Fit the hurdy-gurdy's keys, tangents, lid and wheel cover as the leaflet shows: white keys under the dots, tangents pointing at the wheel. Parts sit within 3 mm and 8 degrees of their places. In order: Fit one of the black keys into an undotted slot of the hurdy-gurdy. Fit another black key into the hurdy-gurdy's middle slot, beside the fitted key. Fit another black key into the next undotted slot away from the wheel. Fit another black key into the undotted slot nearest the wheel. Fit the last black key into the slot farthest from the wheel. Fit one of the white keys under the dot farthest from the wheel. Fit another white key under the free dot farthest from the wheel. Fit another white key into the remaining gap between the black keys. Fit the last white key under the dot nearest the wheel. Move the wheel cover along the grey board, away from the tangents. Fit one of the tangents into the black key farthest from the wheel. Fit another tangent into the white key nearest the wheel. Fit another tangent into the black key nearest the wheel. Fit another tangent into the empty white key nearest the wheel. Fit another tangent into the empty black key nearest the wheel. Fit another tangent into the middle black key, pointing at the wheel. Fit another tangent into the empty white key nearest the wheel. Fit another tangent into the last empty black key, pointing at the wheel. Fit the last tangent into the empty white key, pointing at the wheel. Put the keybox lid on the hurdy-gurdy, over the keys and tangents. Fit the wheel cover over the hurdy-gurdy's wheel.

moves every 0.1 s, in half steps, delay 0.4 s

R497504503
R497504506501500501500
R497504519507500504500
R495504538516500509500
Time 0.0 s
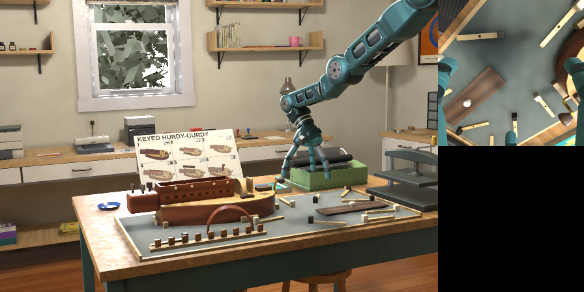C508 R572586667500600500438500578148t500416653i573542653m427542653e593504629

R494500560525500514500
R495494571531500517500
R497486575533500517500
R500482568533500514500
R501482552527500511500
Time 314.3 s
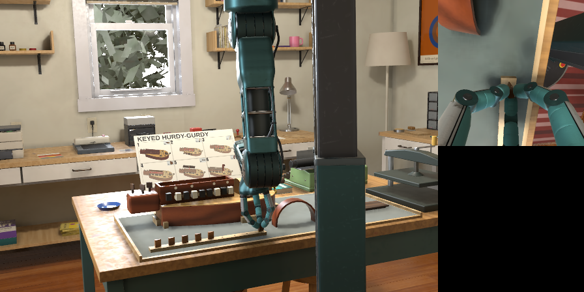C508 R527616623514599490491492401006t500489652i510506652m491505652e526560538

R505502496i492495495m509495495
R505492496i491495495
R505484496503500499500
R506482495508500498500t500508496
R505484493517500497500i491494494m509494494
R505478493527500497500
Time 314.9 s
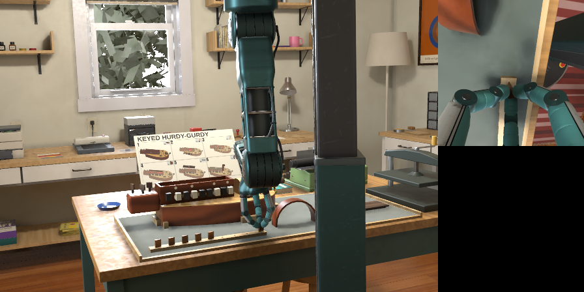C508 R527616623514599490491492401005t500489651i510506651m491505651e526560538

R506470492531500497500i490494494m510494494
R507460493524500497500t500509495i490493494m510494494
R505448496514500497500
R503430499504502498500m510493494
R499418504499502497500
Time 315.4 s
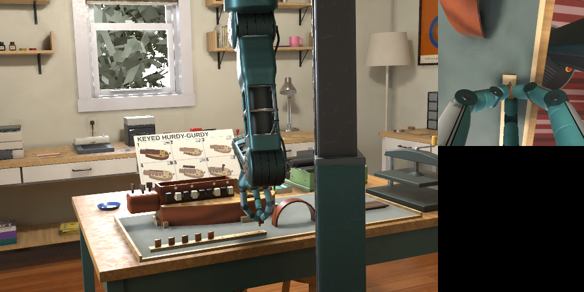C508 R527610623516599502491504400004t500490651i510506651m491505651e528558531

R493424517
R482438529500502500500
R469458544499502502500
R458474561499502502500
R447490577496504502500
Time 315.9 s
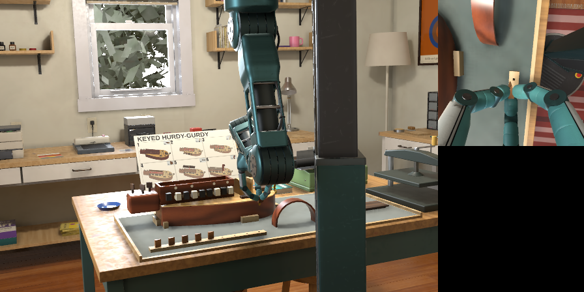C508 R527594623518597514491516402004t500490651i510506651m491505651e531557528

R435500591494504501500
R430502598487502498500
R429502599482502497500
R429500599481502496500
R433496597485502497500
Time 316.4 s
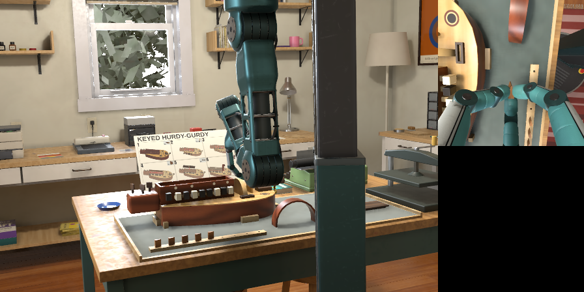C508 R517581638518598512488515402004t500490651i510506651m491505651e526563553

R441490586492502497500
R455492566
R472506541502500501500
R485516521503500502500
R495520511502500501500
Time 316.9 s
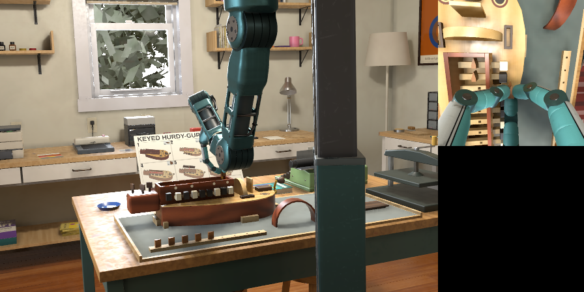C508 R497581665522598497486500401004t500490651i510506651m491505651e510556589

R497514508501500503500i490493494m510493494
R498500506i490493494m510493494
R499486504507500505500i490493494m510493494
R499480504i490493494m510493494
Ri490493494m510493494
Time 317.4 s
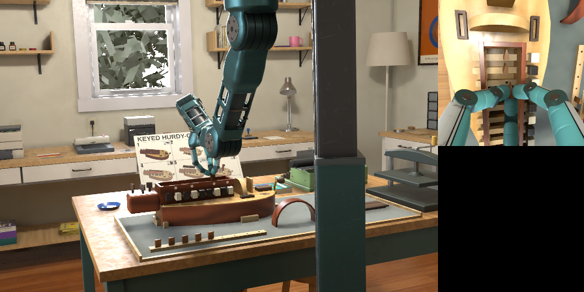C508 R490586675525596490485494401004t500490651i510506651m491505651e504550600

Ri490493494m510493494
Ri490493494m510493494
R496474509i490493494m510493494
R495472511i490492494m510493494
R495470511i490492494m510493494
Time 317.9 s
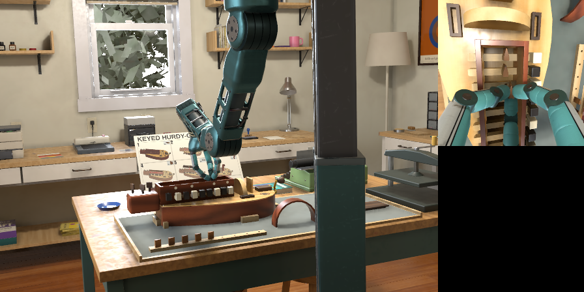C508 R490589675525596487485491402004t500490651i510506651m491505651e504550600

Ri490492494m509493494
Ri490492494m509493494
Ri490492494m509493494
Ri490492494m509493494
R495480511511498498500i490492494m509493494
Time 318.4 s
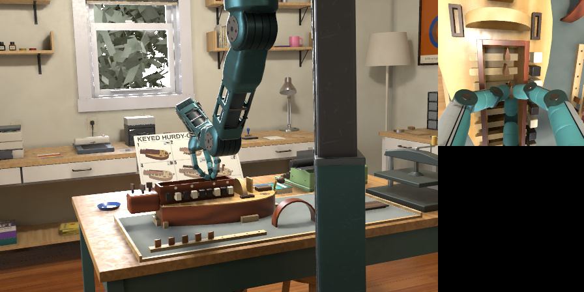C508 R490588675525596487485491402004t500490651i510506651m491505651e504549601

R494486513512496494500i490492494m509493494
R491488513511498495500i490492494m509493494
R492488512510500500500i490492494m509493494
R493482510i490492494m509493494
Ri491492493m509493494
Ri491492493m509493494
Ri491492494m509492494
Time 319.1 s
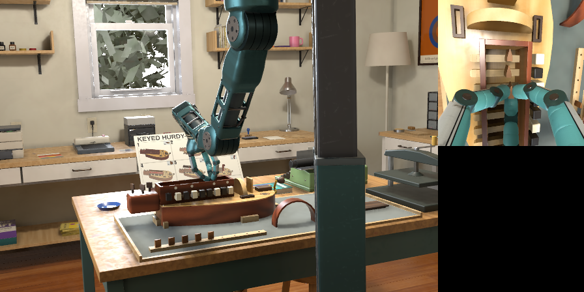C508 R489591676531594488486491401004t500490651i510506651m491505651e502549601

Ri491492494m509492494
R494472513i491492494m509492494
R494474513i491492494m509492494
R494474513i491492494m509492494
R495474511i491492494m509492494
